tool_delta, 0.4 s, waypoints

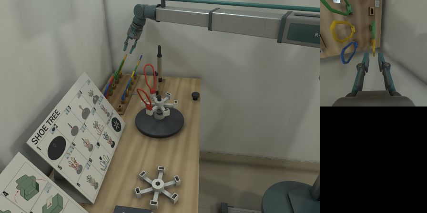R -181 559 1323, -40 92 5, -91 -40 10, 24. Base. Camera 749, 0 59 81, 100 1 0

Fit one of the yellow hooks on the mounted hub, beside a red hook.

R498501547499499503500 B500500500
